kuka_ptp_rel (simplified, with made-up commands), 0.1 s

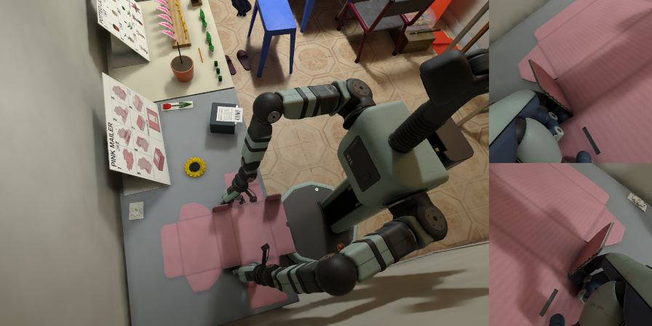R joints 106 2 17 97 6 18 12, 501 -82 4, -18 30 -94, 97 -9 -22, 28, tips 13 11 91, 13 68 91, 5 36 63, -8 34 56. L joints 106 10 6 93 -9 10 -4, 518 160 5, -21 -28 -94, -98 2 21, 28, tips 13 -11 91, 13 -68 92, 5 -36 62, -8 -34 55. Torso joints 779. Base. Camera 600 227 1161, -15 -38 -91, -96 29 4

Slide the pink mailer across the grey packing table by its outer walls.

R: PTP_REL {A1 0.33, A2 0.11, A3 -0.03, A4 2.43, A5 0.07, A6 2.08, A7 0.23}
R: GRIP(28.4)
L: PTP_REL {A1 0.57, A2 0.21, A3 -0.21, A4 2.63, A5 -0.21, A6 2.00, A7 -0.54}
L: GRIP(28.5)
